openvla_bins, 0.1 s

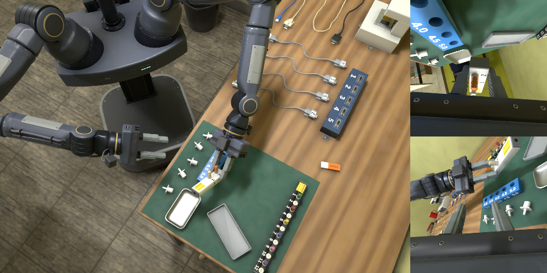R -126 33 1014, 97 9 24, -19 88 44, 44. L 41 109 1037, -34 92 20, 72 39 -57, 29. Camera 1084, -2 -41 -91

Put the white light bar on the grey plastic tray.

128 128 128 128 128 128 103 128 134 128 132 120 117 0
